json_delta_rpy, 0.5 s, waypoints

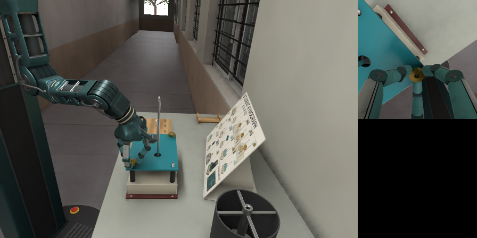R 413 5 134, -1 -2 -100, -75 -66 1, 21, tips 0 -19 152, 16 9 152, -16 9 152. Base. Camera 720 -520 586, -26 86 -44, 95 32 6

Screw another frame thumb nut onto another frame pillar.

{"arm": {"position": {"x": 0.3, "y": 0.0, "z": -1.1}, "rotation": {"roll": 0.1, "pitch": -0.6, "yaw": -17.1}, "grip": 0.05, "thumb": {"thumb_x": 0.0, "thumb_y": 9.2, "thumb_z": -3.9}, "index": {"index_x": -6.9, "index_y": -6.9, "index_z": -3.4}, "middle": {"middle_x": 7.9, "middle_y": -8.0, "middle_z": -4.0}}}
